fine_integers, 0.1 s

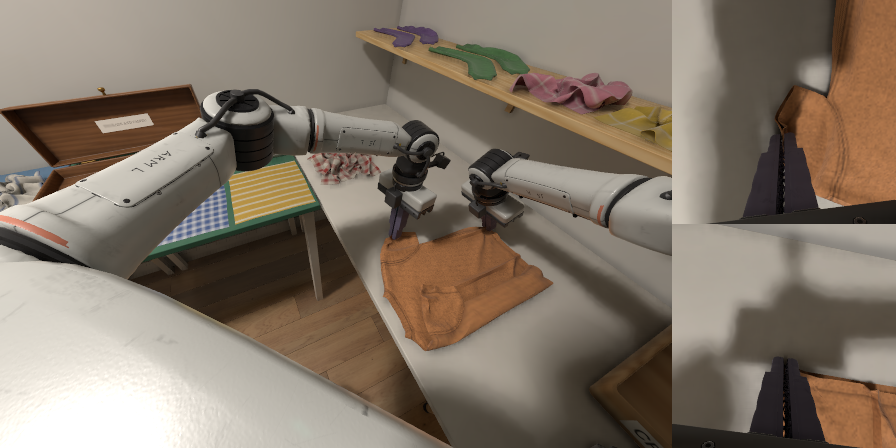R 692 -197 800, 36 -39 -85, -68 -74 5, 3. L 550 38 807, -2 -5 -100, -55 -84 5, 3. Base. Head 24 49. Camera 141 31 1280, 60 26 -76, 41 -91 0
69186,-19674,79972,26213,-10026,7270,291,54982,3831,80697,29581,-8830,-17,286,0,0,0,4181,8600

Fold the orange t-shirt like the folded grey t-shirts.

68885,-19984,80438,26533,-9944,7517,0,53844,2650,82338,29884,-9074,218,0,-3,-2,1,4179,8600
